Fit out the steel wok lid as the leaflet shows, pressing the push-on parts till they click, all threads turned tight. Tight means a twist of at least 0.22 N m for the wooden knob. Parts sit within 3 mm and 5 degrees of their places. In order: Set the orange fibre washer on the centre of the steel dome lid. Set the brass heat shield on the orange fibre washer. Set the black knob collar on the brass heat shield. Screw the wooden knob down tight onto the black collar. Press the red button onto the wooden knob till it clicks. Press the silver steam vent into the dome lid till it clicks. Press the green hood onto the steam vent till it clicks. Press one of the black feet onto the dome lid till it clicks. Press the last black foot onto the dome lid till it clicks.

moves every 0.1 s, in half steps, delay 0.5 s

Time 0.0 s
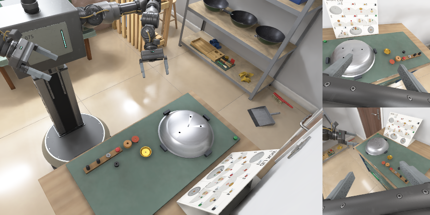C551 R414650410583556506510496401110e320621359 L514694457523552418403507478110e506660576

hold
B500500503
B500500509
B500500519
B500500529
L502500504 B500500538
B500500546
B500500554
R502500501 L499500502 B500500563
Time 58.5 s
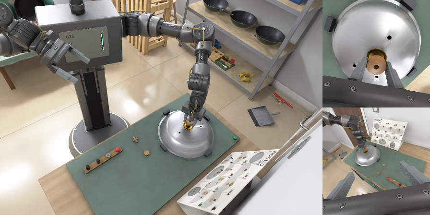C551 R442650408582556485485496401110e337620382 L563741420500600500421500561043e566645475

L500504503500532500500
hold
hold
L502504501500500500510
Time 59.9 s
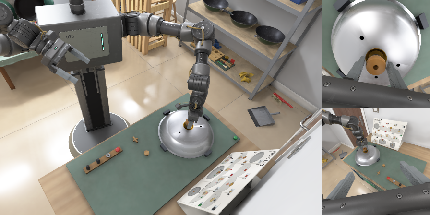C551 R442650408582556485485496401110e337620382 L563742420500600500514500599053e565643474

L502500501500384500500
L500500500500384500500e503514502
L498500499500384500500
L498500499500384500500
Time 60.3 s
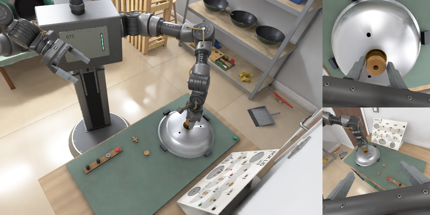C551 R442650408582556485485496401110e337620382 L563741420500600500474500596053e566644475

L500500500500384500500
L502500501500384500500e502510501
L502500501500386500500e498494499
L499498502500384500500
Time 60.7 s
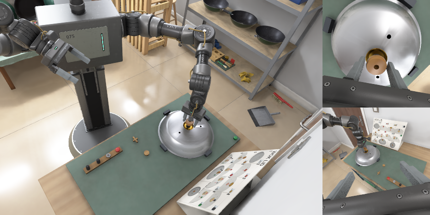C551 R442650408582556485485496401110e337620382 L563742420500600500412500547053e567648476

L498498499500384500500e500500500
L500500500500386500500e498500496
L500500500500386500500
L500500500500384500500e500500500
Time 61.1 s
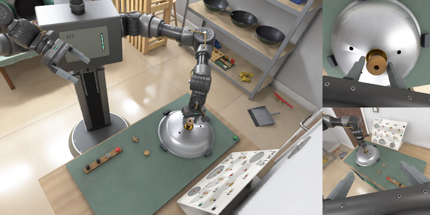C551 R442650408582556485485496401110e337620382 L563742420500600500406500467053e568651477

L500500500502384501500e500496500
L500500500502384501500
L500500500500384500500e498494499
L499500502500386500500
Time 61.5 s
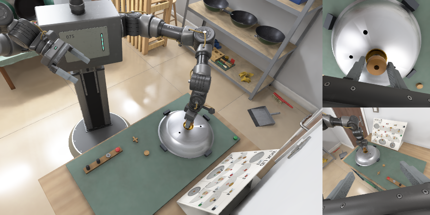C551 R442650408582556485485496401110e337620382 L563741420500600500459500409053e568651477

L499498502500386500500e498494499
L500500503500386500500
L501500498500384500500e498502496
L500502500502382501500e498500496
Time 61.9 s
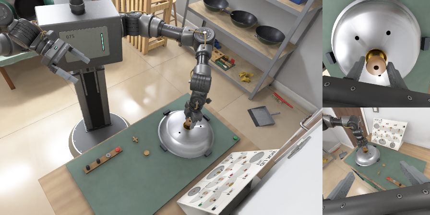C551 R442650408582556485485496401110e337620382 L563742420500600500539500408053e568651477

L498498499500384500500
L498498499500384500500e502504501
L499500502500386500500
L502500501500392500500
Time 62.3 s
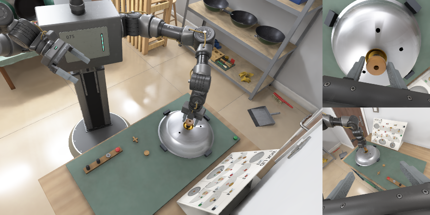C551 R442650408582556485485496401110e337620382 L563741420500600500594500465053e568650477

L500502503500430500500
hold
hold
L498498499500500500460
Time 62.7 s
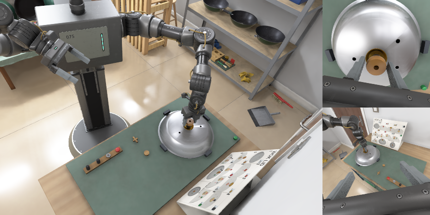C551 R442650408582556485485496401110e337620382 L563741420500600500589500545053e568651477

L498498499500500500460
L500500500500500500460
L500500500500502500460
L500500500500500500490
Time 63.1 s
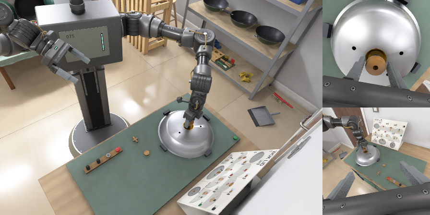C551 R442650408582556485485496401110e337620382 L563742420500600500564500577053e568653477

L500500500500500500490
L500500500500508500490
L500502500500546500500
L500502500500586500500e497482498
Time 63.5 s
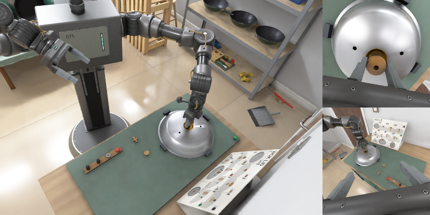C551 R442650408582556485485496401110e337620382 L563741420500600500564500577043e568653477

L500502500500610500500
L500502500500616500500
L500502500500616500500
L500502500500614500500e495482494
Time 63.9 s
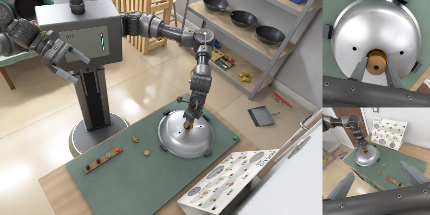C551 R442650408582556485485496401110e337620382 L563741420500600500567500574043e568653477

L500502500500618500500
L500502500500614500500
L500502500500614500500
L499502502500616500500
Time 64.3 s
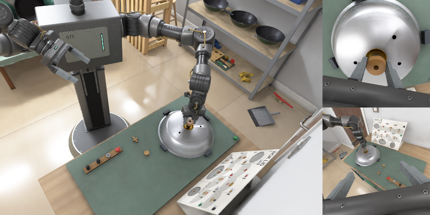C551 R442650408582556485485495401110e337620382 L563741420500600500600500507043e567650477

L499502502500616500500
L499502502500616500500e500500500
L499502502500616500500e502508501
L499502502500614500500
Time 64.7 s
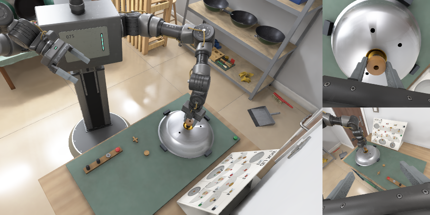C551 R442650408582556485485496401110e337620382 L563741420500600500574500432043e567647476

L499502502500614500500e502504501
L499502502500616500500
L499502502500618500500e502504501
L499502502500616500500
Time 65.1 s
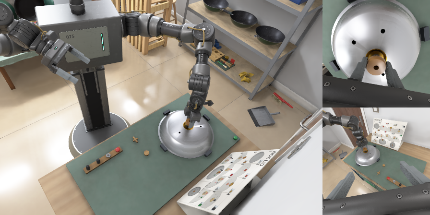C551 R442650408582556485485496401110e337620382 L563741420500600500500500400043e566645475

L499502502500616500500e500500500
L499502502500616500500e502506501
L499502502500614500500
L500502503500616500500e500500500
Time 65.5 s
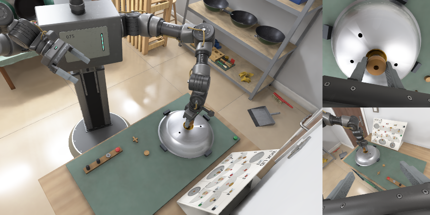C551 R442650408582556485485496401110e337620382 L563741420500600500427500431043e566645475

L500502503500616500500e500500500
L500502503500616500500
L500502503500616500500e502506501
L500502503500614500500
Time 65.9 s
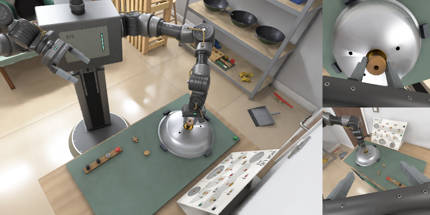C551 R442650408582556485485496401110e337620382 L563742420500600500400500506043e566645475

L500502503500614500500
L500502503500608500500
L502502501500570500500
hold
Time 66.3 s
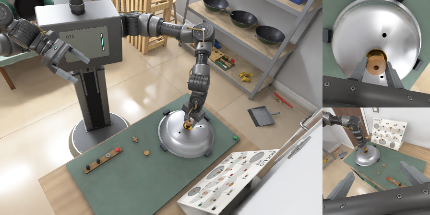C551 R442650408582556485485496401110e337620382 L563742420500600500437500577043e566645475

hold
hold
L502502501500500500510
hold
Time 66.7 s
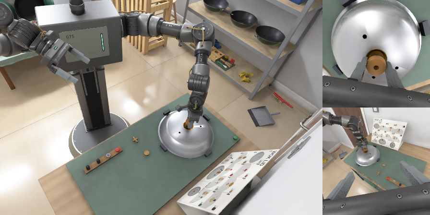C551 R442650408582556485485496401110e337620382 L563742420500600500508500600043e565644475

hold
hold
L498500499500474500500
L498498499500432500500
L500498500500398500500
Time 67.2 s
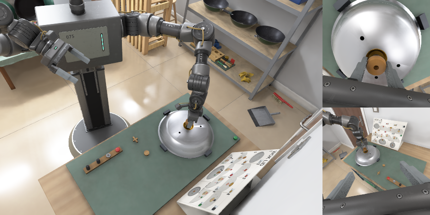C551 R442650408582556485485496401110e337620382 L563742420500600500514500599043e565643474

L502500501500384500500
L502500501500384500500
L500500500500384500500
L498500499500386500500e503514502
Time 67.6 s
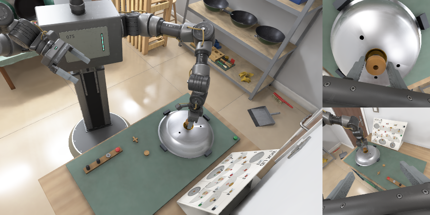C551 R442650408582556485485496401110e337620382 L563742420500600500508500600053e565644475

L499500502500384500500
L500500500500384500500
L500500500500384500500e500504500
L500500500500386500500e498494499
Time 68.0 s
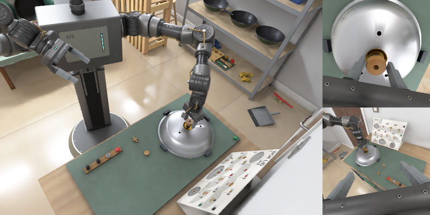C551 R442650408582556485485496401110e337620382 L563742420500600500437500578053e567648476

L499500502500386500500
L500498500500384500500e500500500
L500500500500384500500
L500500500500384500500e498502496
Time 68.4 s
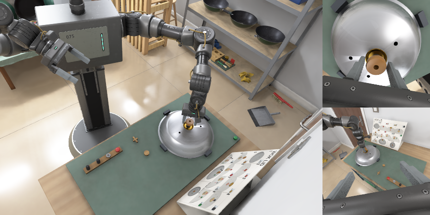C551 R442650408582556485485496401110e337620382 L563742420500600500400500507053e568651477

L500500500500384500500e496492495
L500498500500384500500
L500500500500386500500e500502500
L500502503502384501500e498502496
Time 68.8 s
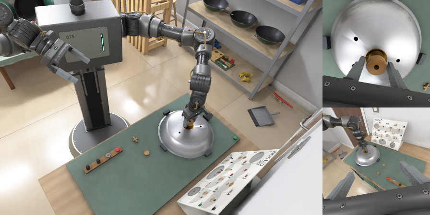C551 R442650408582556485485496401110e337620382 L563742420500600500426500432053e568651477

L500500500502386501500
L500498500500384500500e500500500
L500500500500384500500e498494499
L498500499500384500500
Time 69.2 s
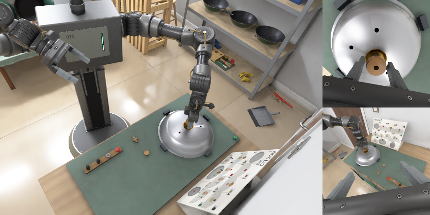C551 R442650408582556485485496401110e337620382 L563742420500600499499499400053e568650477

L498498499500386500500e500498500
L499500502500386500500
L500500500500386500500e500502500
L502500501502384501500e500498500
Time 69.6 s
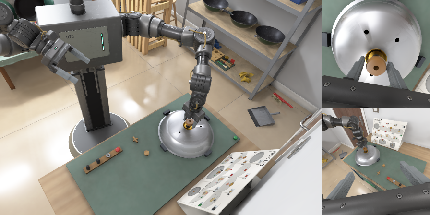C551 R442650408582556485485496401110e337620382 L563742420500600500572500431053e568651477

L500498500502384501500
L500500500500408500500
L499502502500452500500e500502500
hold
